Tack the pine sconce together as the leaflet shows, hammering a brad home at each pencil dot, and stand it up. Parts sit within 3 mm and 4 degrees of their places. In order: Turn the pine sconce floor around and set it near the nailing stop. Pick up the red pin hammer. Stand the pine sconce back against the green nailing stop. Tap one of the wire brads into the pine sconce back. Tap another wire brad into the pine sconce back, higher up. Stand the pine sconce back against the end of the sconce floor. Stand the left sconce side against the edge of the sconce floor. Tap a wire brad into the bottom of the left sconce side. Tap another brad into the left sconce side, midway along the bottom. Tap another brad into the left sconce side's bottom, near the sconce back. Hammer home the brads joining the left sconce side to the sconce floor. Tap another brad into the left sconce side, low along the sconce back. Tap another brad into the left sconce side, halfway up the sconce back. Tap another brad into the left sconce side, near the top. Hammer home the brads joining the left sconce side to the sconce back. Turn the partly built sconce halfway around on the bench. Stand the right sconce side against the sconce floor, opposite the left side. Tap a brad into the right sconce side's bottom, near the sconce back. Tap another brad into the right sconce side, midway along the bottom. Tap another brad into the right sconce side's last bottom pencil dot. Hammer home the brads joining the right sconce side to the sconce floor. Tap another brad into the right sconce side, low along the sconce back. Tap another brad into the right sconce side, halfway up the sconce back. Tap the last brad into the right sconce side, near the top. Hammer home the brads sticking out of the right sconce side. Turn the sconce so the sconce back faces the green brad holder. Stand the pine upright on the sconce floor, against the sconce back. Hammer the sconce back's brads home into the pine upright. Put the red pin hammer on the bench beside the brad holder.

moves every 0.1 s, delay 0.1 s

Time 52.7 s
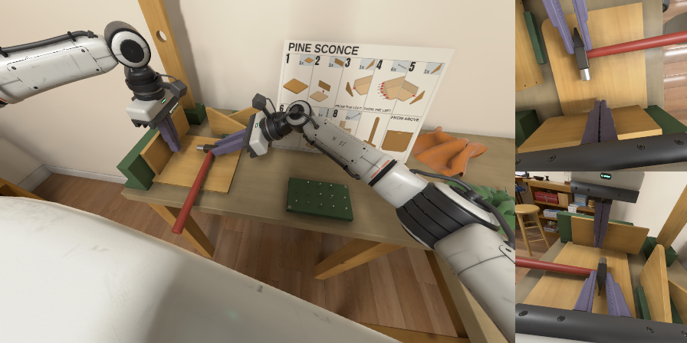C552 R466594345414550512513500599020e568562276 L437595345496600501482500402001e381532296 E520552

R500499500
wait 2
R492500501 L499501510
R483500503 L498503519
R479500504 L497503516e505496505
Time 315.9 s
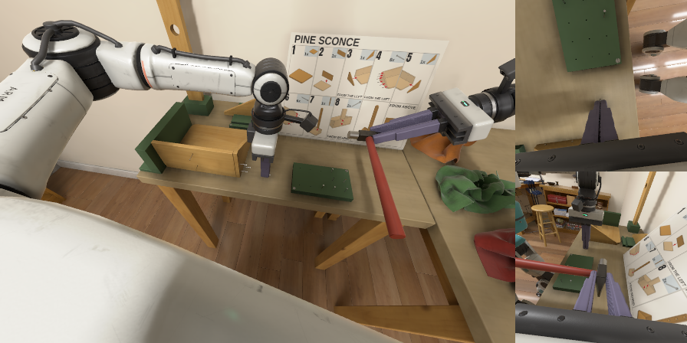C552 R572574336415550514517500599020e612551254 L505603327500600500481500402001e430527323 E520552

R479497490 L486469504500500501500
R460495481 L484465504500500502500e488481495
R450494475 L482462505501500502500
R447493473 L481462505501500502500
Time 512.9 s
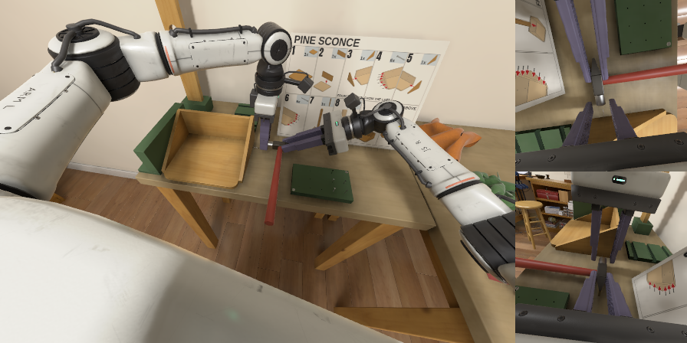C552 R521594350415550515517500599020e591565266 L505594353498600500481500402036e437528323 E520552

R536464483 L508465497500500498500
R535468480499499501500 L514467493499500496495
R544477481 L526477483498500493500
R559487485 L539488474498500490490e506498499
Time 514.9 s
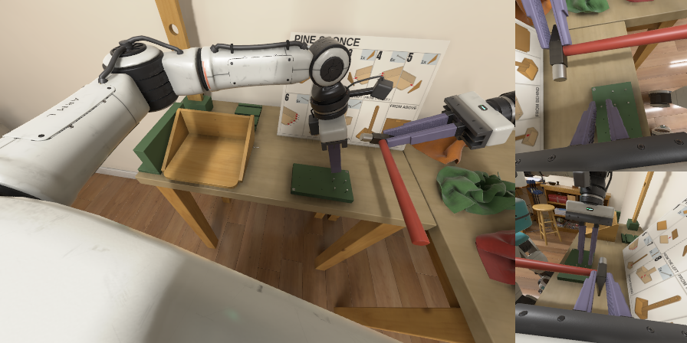C552 R580574334415550514517500599020e613550254 L553592325537593493482500402021e453533323 E520552

L500510500
L500505500
hold
hold
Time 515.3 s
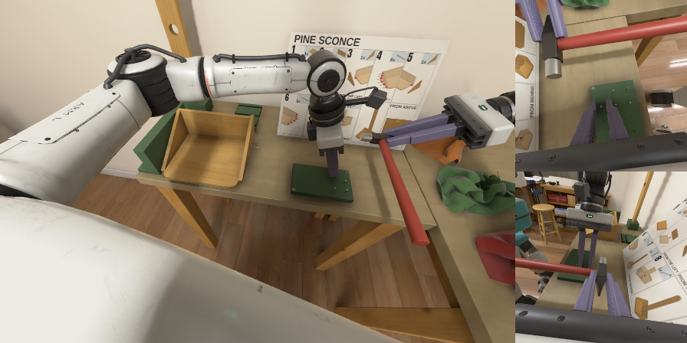C552 R580574334415550514517500599020e613550254 L553596325537593493482500402021e453535323 E520552

L500500500500500500479
hold
hold
hold
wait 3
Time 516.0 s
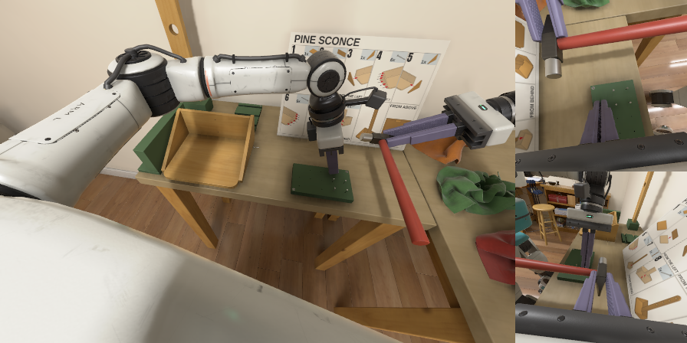C552 R580574334415550514517500599020e613550254 L553596325537593493482500402002e453535323 E520552

hold
L499489500
L495479501500500502500
L478482507501500507500
L459492512502500512500e485482501
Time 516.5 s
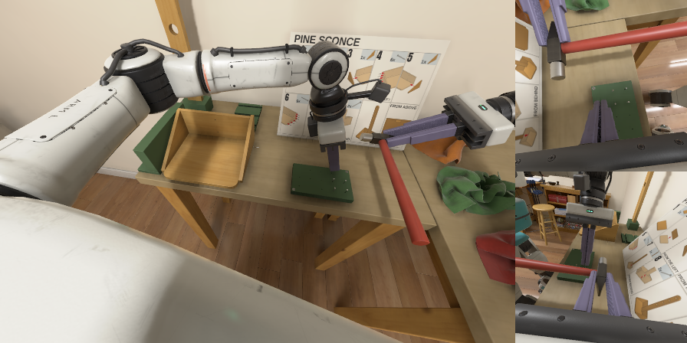C552 R580574334415550514517500599020e613550254 L552592325536593493482500402002e452533323 E520552

L449496516503500514500
L446496517503500516500
L447497516502500516500
L449498515502500515500
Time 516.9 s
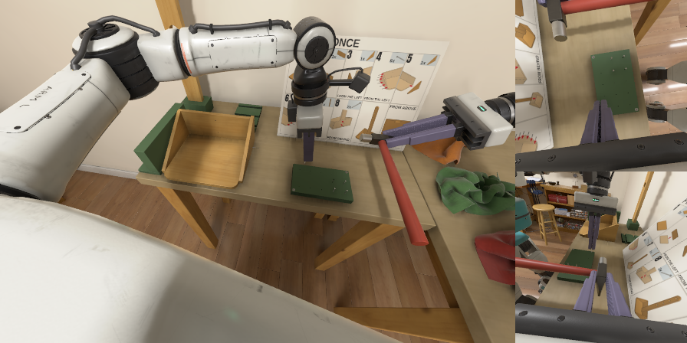C552 R580575334415550514517500599020e613550254 L531589331517599497482500402002e445527323 E520552

L457506512502500511500e484493499
L467515508501501507500
L476520505
L482521503500500501500
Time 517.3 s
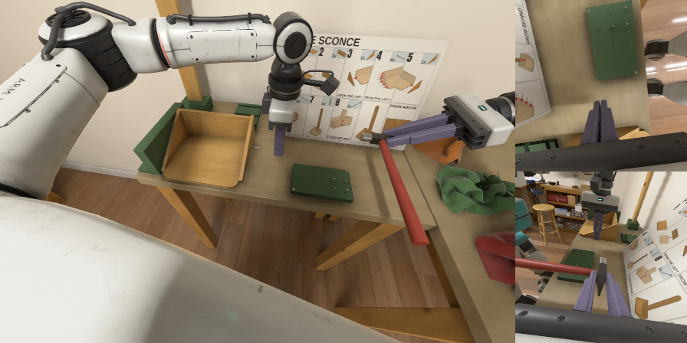C552 R580574334415550514517500599020e612550254 L512591337501600500481500402002e438524323 E520552

L492519502
L503515500
L507513499
L504516499
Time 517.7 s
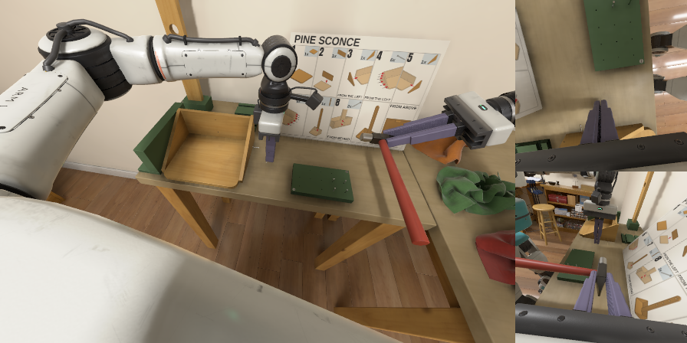C552 R580574334415550514517500599020e613550254 L509599338500600500481500402002e435528323 E520552

L502511499
hold
hold
hold
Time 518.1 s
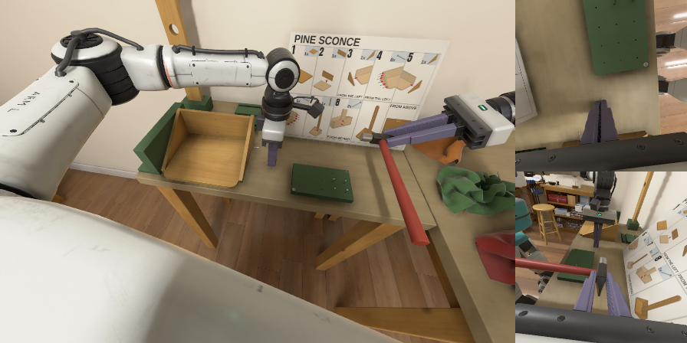C552 R580574334415550514517500599020e613550254 L510603337500600500481500402002e436530324 E520552

L500500500500500500510
L500500500500500500506
L500500500500500500508
hold
L499500500
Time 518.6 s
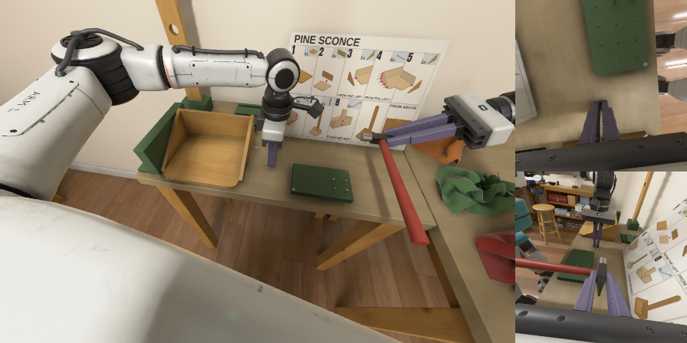C552 R580574334415550514517500599020e613550254 L510603337500600500481500402006e436530324 E520552

L493500502
L487500503
L490501502
L496502501
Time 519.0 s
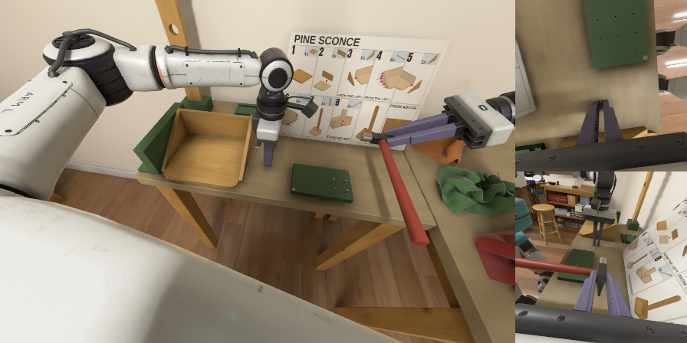C552 R580574334415550514517500599020e613550254 L506603338500600500481500402010e433530323 E520552

hold
L500501500500500500490
hold
hold
hold
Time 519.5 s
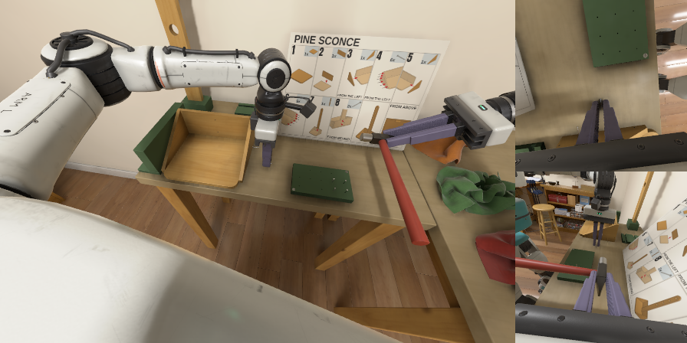C552 R580574334415550514517500599020e613550254 L506603338500600500481500402010e432530323 E520552

hold
hold
L495494502
R496500500 L490489506500500501500
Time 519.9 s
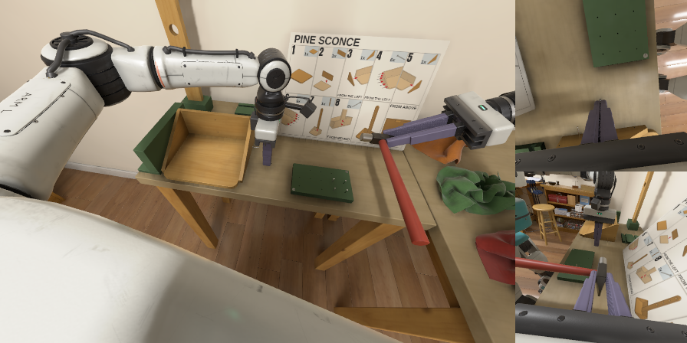C552 R580574334415550514517500599020e613550254 L506603338500600500481500402001e432530323 E520552

R476505499 L485492515501500502500
R455511497 L482498521501500503500
R446513496 L488501515e499497500
R445513496 L496500505500500501500
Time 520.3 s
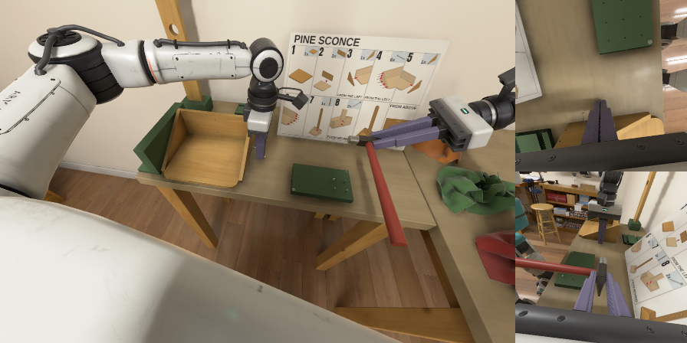C552 R570577333415550515517500599020e614555250 L500600344497600500481500402001e429529323 E520552

R445513496
R446514497 L500500500
R450515499
R455518501
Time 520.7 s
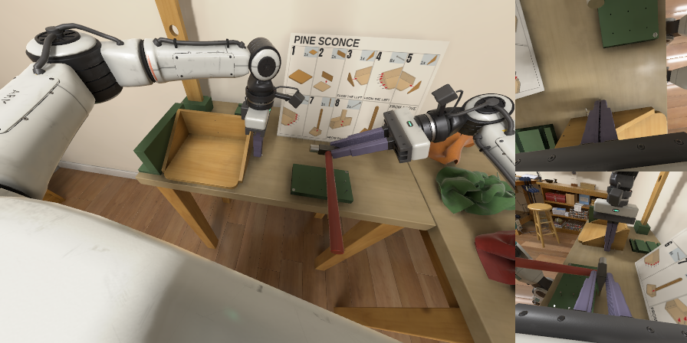C552 R545584332415550515517500599020e612563249 L499601345496600500481500402001e429529323 E520552

R460523503
R467524504
R481514503
R495504501
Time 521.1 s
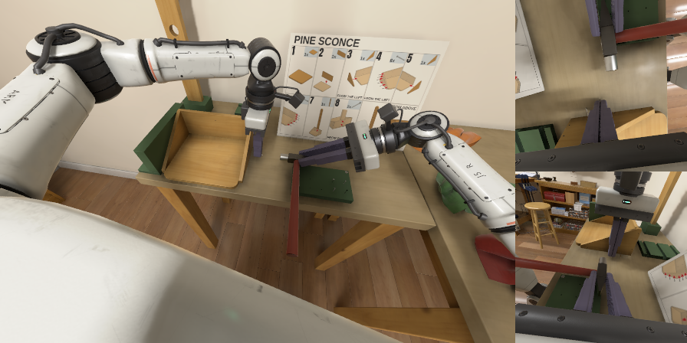C552 R528593333415550514517500599020e606569252 L499601345496600500481500402001e430529323 E520552

hold
hold
R490499502 L496502491
R480499504499501500500 L492504482
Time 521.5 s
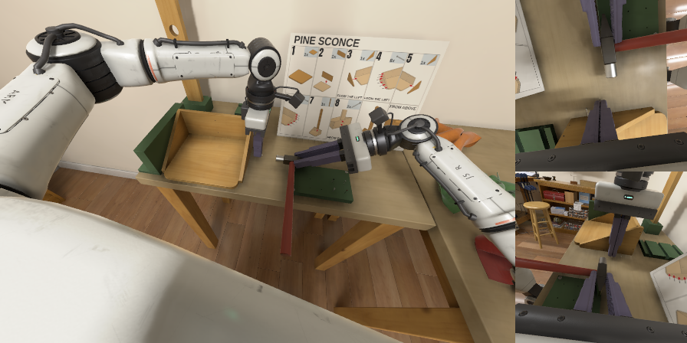C552 R526595333415550514517500599020e605570252 L499601345496600500481500402001e429529323 E520552

R477499505 L491503485
R481500505 L492502492
R488506503 L494501497
R495511501 L495501500
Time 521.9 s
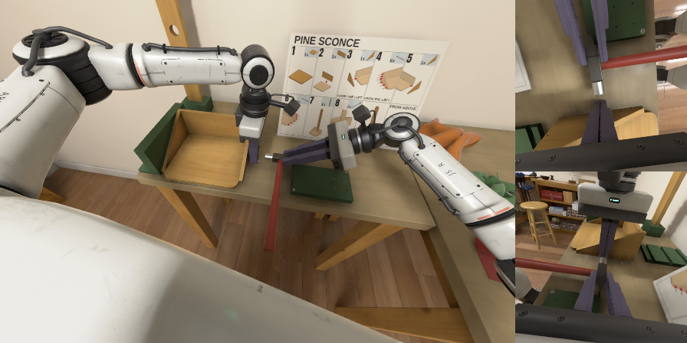C552 R517595336415550515517500598020e601570256 L496602339497600501481500402001e425529322 E520552

R498513500 L497500500
R498512500
R499506500
hold
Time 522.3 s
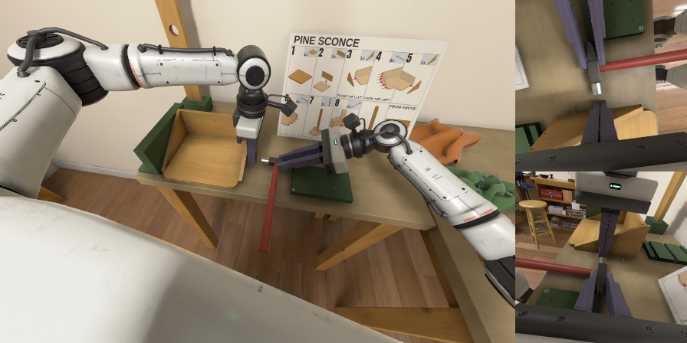C552 R516600336415550515517500598020e599573256 L495602339497600501481500402001e423530322 E520552

R500500499
hold
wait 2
R495500501
R491500502
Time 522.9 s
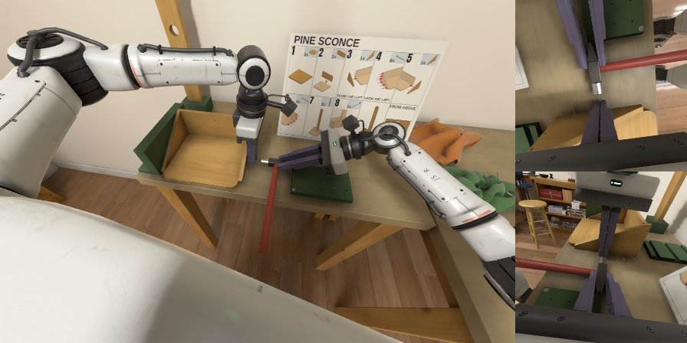C552 R515600336415550515517500598020e599573255 L495602339497600501481500402001e423530322 E520552

R488499502
R487499501
R487498500
R484497500
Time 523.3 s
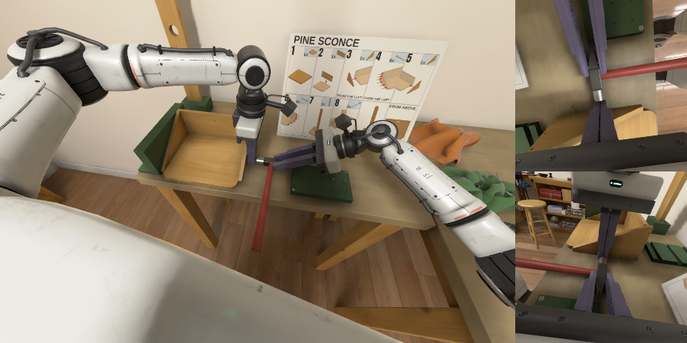C552 R512600337415551515518500598020e597573257 L494602339497600501481500402001e423530322 E520552

R483497500
R485498500
R490499499
R493499499
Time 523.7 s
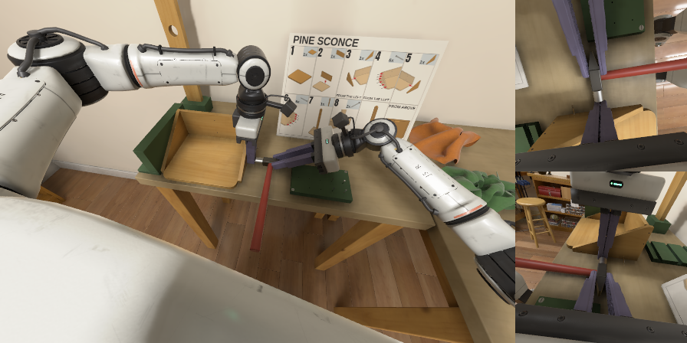C552 R511600337416552515518500598020e597572258 L494602339496600501481500402001e423530322 E520552

R494499499
hold
hold
L498500501500500500533
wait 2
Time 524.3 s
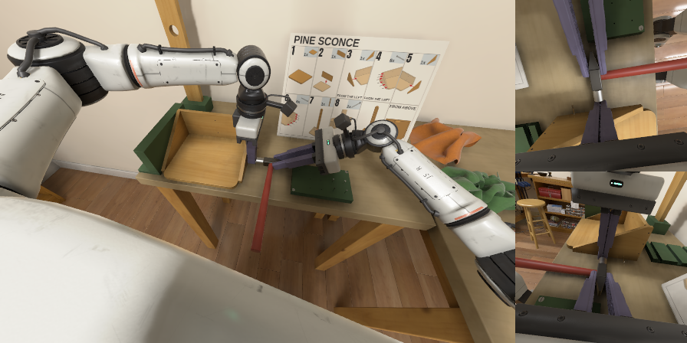C552 R512600337415551515518500598020e597572257 L494602339497600500481500402001e423530322 E520552

hold
L498501500
hold
hold
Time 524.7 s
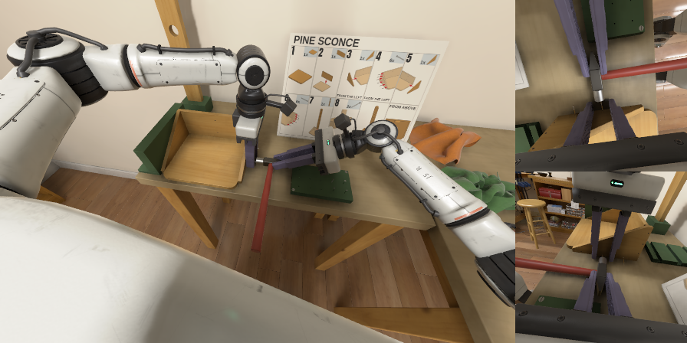C552 R512600337415551515518500598020e597573257 L494602339497600500481500402034e423530322 E520552

hold
R494499499
R495499499 L500500500
L504500499
L510500498
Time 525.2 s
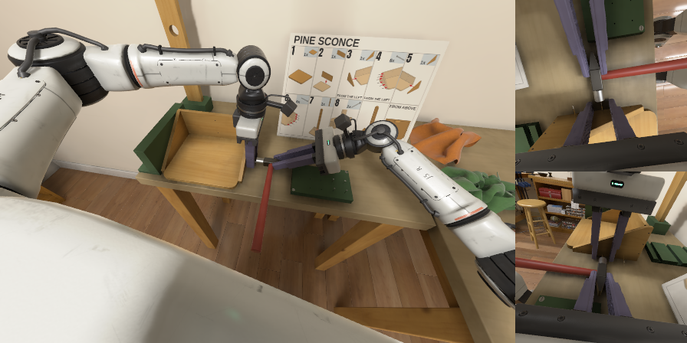C552 R512600336415551515518500598020e597573257 L495602339497600500481500402034e423530322 E520552

L514500498
L513500498
L511501498
L509501499
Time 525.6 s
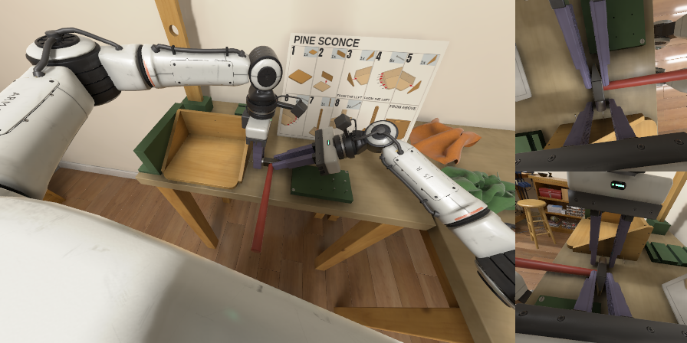C552 R512600336415551515518500598020e597573257 L500602338496600500481500402034e428530323 E520552

L505501499
hold
hold
L499500500500500500466
hold
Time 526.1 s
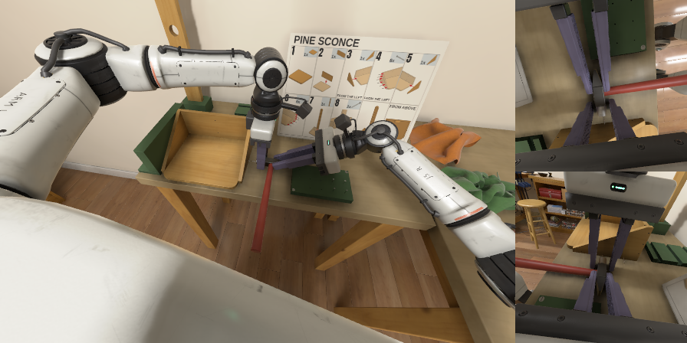C552 R512600336415551515518500598020e597573257 L502603338497600500481500402034e431530323 E520552

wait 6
R494499500
R492499500 L499500500
R491498500 L498500501
R489498500
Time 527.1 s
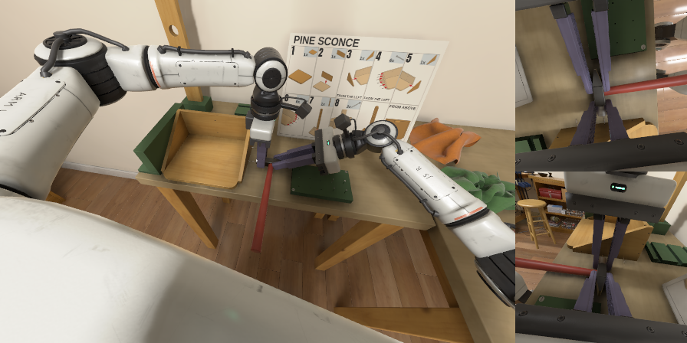C552 R512600337415551515518500598020e597573257 L502603338497600500481500402020e430530323 E520552

hold
R489498499 L498500500
hold
hold
R487498500
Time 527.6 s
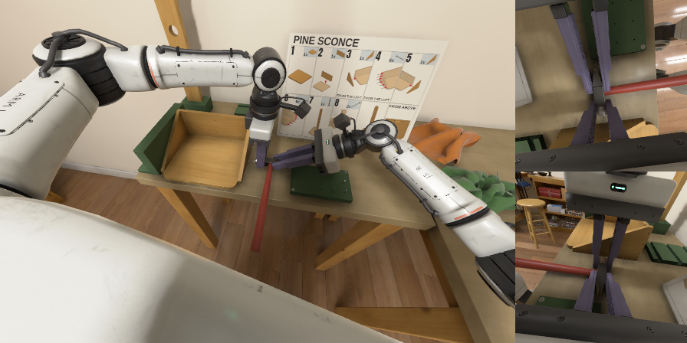C552 R511600337416551515518500598020e597572257 L502603338497600500481500402020e430530323 E520552

R484498500
R481497500 L497500501
R478496500
R478496500 L498500500
hold
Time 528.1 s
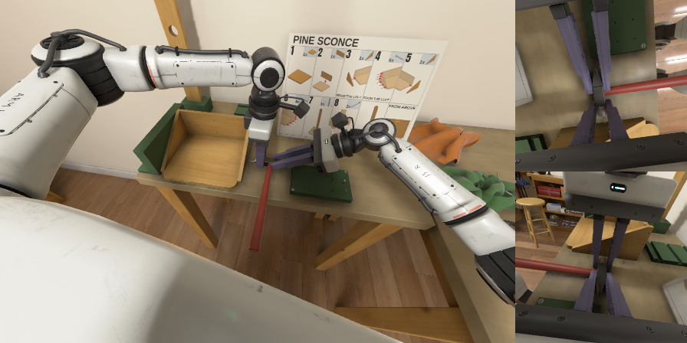C552 R511600337416553515518500598020e596572258 L501603338497600501481500402020e429530323 E520552

hold
R477496499
R475496499
R473496499
R472495499 L497500499
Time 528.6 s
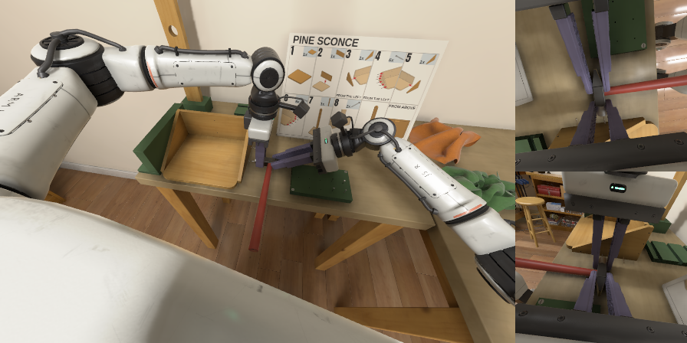C552 R510600337417553515518500598020e596572258 L501603338497600501481500402020e429530323 E520552

R471495499
hold
hold
hold
hold
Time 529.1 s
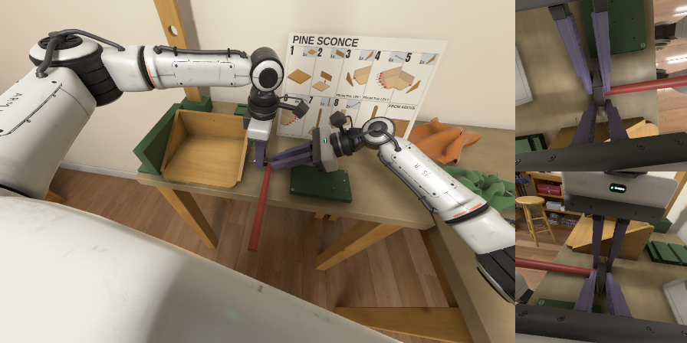C552 R510600337417554515518500598020e596571258 L501603338497600501481500402020e428530323 E520552

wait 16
L497500500
hold
hold
hold
hold
hold
hold
hold
R472496500
hold
hold
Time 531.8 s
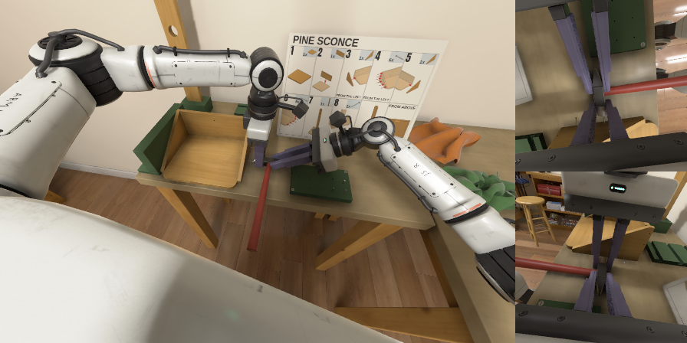C552 R510600337417554515518500598020e596571259 L500603338497600501481500402020e428530323 E520552

R472495499
hold
hold
hold
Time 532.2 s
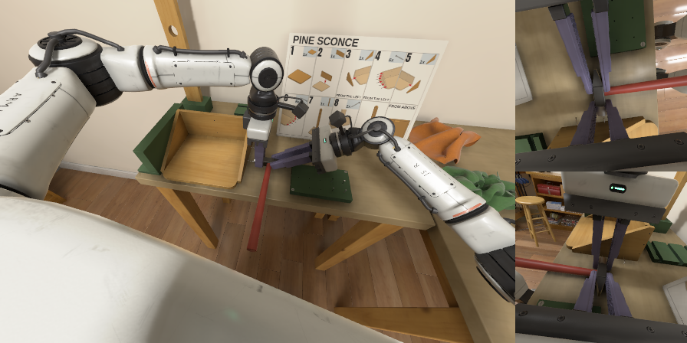C552 R510600337417554515518500598020e596571258 L500603338497600501481500402020e428530323 E520552

hold
R479497499
R487498499
R494499499
R500500499 L497501500500499500515
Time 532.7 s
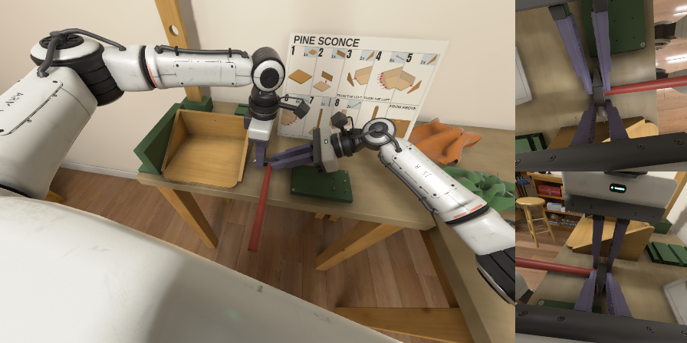C552 R511600336416553515518500598020e597572258 L501603338496600501481500402020e429530323 E520552

R504501499 L497501501
R508501499 L498500501e501497500
R508501499 L498500501e501497500
R506500499 Le500499500
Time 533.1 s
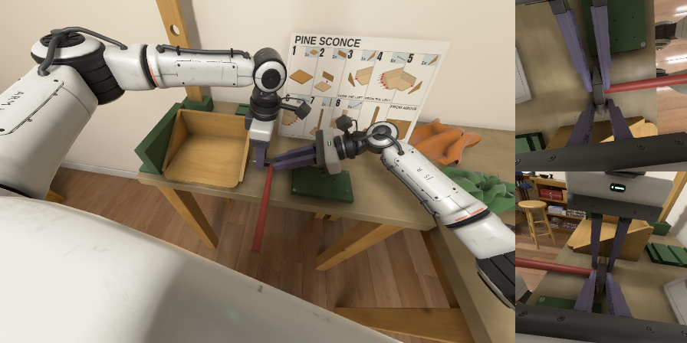C552 R513600336415550515518500598020e598573257 L501603338496600501482500402036e430530323 E520552

hold
hold
R499500500 L499500500
hold
hold
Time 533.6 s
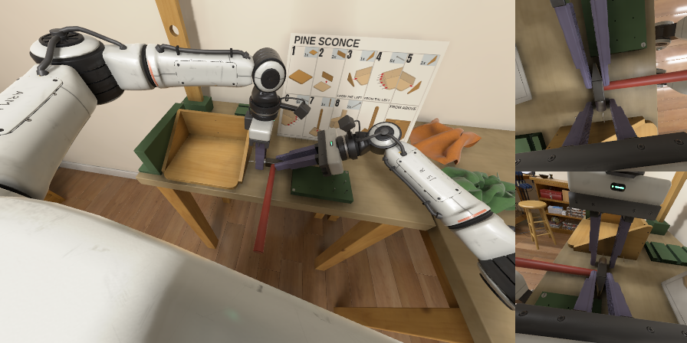C552 R513601336415550515517500598020e598573256 L501603338496600501482500402035e430529323 E520552

hold
R506488499 L502485500500500499500
R513476498 L504469500
R524470498 L505462499499501499500
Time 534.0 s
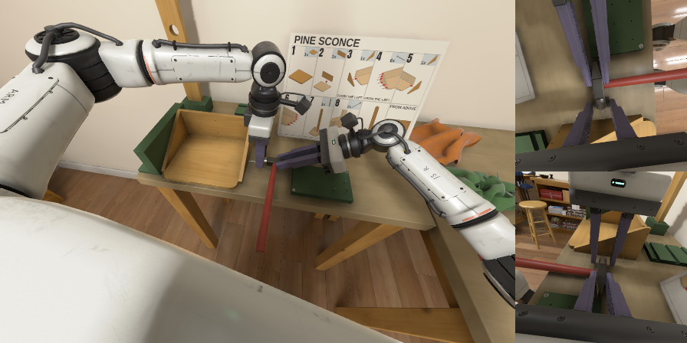C552 R515597336415550515517500598020e599572256 L502598338497600501482500402035e430528323 E520552

R532471500 L506464498499501498500
R531470511 L509466497499500497500e503483498
R528470519 L515469494499500496495
R535475515 L528478487499500493500
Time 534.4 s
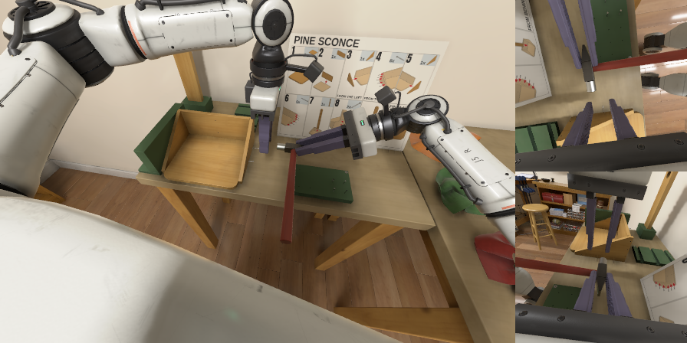C552 R528584338415550515517500599020e604565256 L505582337501600500481500402035e430522322 E520552

R547483506 L542488480498500489491
R555489496 L552494476497500487500
R557492491 L556496474497500485495e520506502
R557494489 L555497474497500485500e518505501
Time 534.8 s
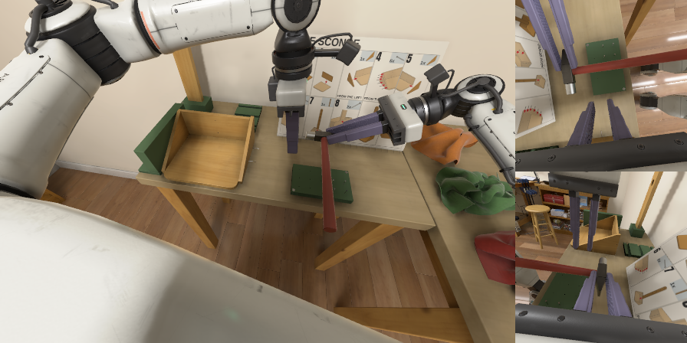C552 R549577340415550515517500599020e607558257 L525577328518598496481500402021e437521323 E520552

R557494489 L552500476497500486500e518509501
R557494489 L543511482498500489500e517513501
R553495490 L532523488499500493500
R532497494 L522533494
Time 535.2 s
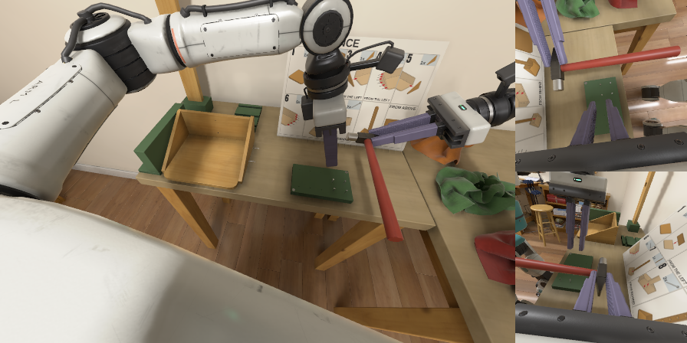C552 R575575335415550515517500599020e612553253 L545580319535594493481500402021e446524323 E520552

L515534497
R500500500499500500500 L508522499500500499500
hold
hold
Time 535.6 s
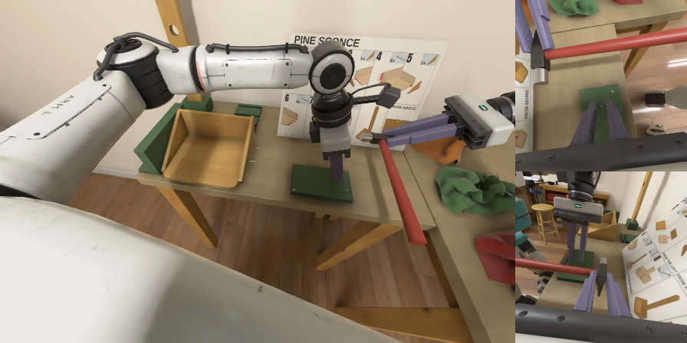C552 R580574334415550515517500598020e613550253 L551591317537593493481500402021e451531323 E520552

hold
L500500500
L500501500
L500507499
L500513499
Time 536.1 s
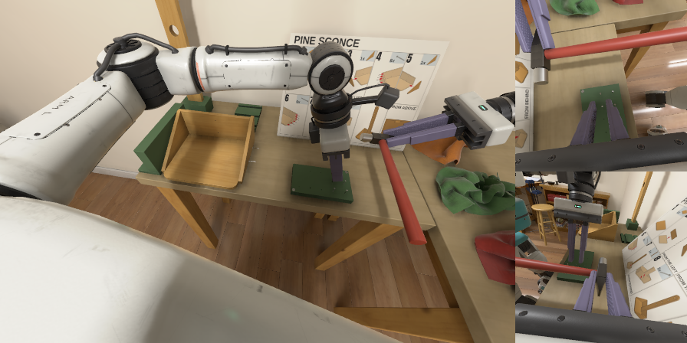C552 R580574334415550515517500599020e613550254 L551592317537593493481500402021e451532323 E520552

L500513499
L500509500
L500504500
L500501500
